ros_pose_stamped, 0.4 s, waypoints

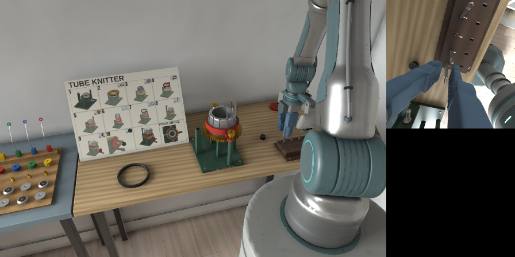R 463 -39 86, -2 0 -100, -96 -28 2, 17. Base. Camera -370 258 727, 80 4 -60, 4 -100 -3
pose: {position: {x: 0.4629, y: -0.0394, z: 0.0864}, orientation: {x: 0.801, y: -0.598, z: -0.009, w: 0.006}}
gripper: {position: 0.0170}
base: {forward: 0.0000, left: 0.0000, turn_left: 0.000}

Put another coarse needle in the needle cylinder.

pose: {position: {x: 0.4636, y: -0.0396, z: 0.0839}, orientation: {x: 0.801, y: -0.599, z: -0.007, w: 0.005}}
